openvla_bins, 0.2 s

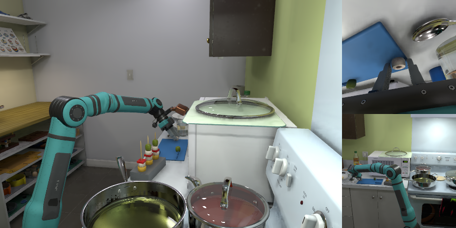R 30 136 1444, 58 81 -3, 36 -22 91, 36. Base. Camera 491, -2 -97 -23

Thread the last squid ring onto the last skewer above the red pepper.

128 128 128 128 128 127 63 128 128 128
